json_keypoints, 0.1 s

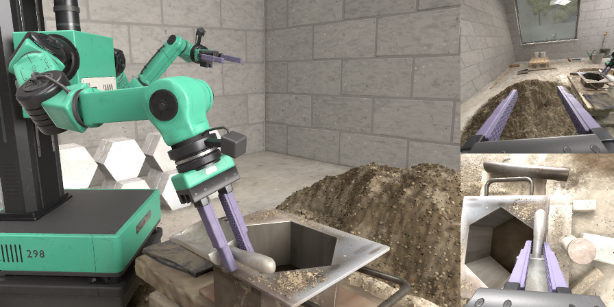R 539 -562 378, 35 -7 -93, -69 -69 -21, 23. L 454 339 663, 77 -61 -17, -62 -79 0, 80. Camera 580 -1072 633, -9 97 -21, 100 9 -3
{"right": {"points": [496.2, -553.9, 490.3, 553.4, -547.6, 382.8, 524.1, -577.2, 373.9]}, "left": {"points": [361.0, 412.5, 683.7, 423.1, 300.1, 663.0, 484.8, 378.8, 662.9]}}

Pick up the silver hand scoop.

{"right": {"points": [496.1, -553.9, 490.3, 545.6, -555.4, 380.6, 531.9, -569.3, 376.3]}}
